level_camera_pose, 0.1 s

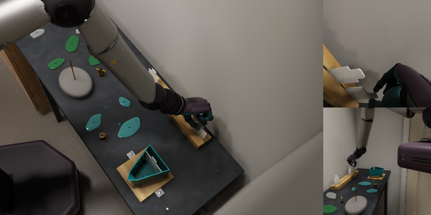R 218 880 418, 42 83 -37, 79 -13 59, 5, tips 15 32 124, 16 61 125, 7 44 74, -10 40 66, -22 39 59. Camera 1774, 9 88 47, 99 -10 0
R555720355542583463579487559005t500500500i500500500m500500500r500500500l500500500

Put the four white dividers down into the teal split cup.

R555720355542583463579486559000t500505500i500495500m500500499
